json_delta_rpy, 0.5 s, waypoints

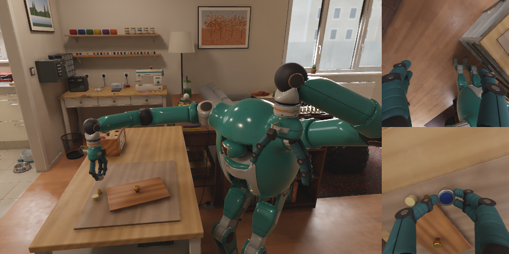R 596 -433 69, 1 1 -100, -80 -60 -1, 27, tips 0 -22 145, 12 23 147, -12 22 146. L 425 325 335, 0 0 -100, 0 -100 0, 126, tips 0 75 145, 12 -74 147, -12 -74 147. Base. Camera 999 572 662, -66 -67 -34, -71 71 -1

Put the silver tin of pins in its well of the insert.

{"right": {"position": {"x": -110.4, "y": -137.8, "z": 56.1}, "rotation": {"roll": -0.2, "pitch": -0.3, "yaw": 10.6}, "grip": 0.10, "thumb": {"thumb_x": 0.0, "thumb_y": 7.1, "thumb_z": -2.3}, "index": {"index_x": 0.0, "index_y": -6.9, "index_z": -1.9}, "middle": {"middle_x": 0.0, "middle_y": -4.3, "middle_z": -1.4}}, "left": {"position": {"x": -0.3, "y": -0.3, "z": 0.1}}}
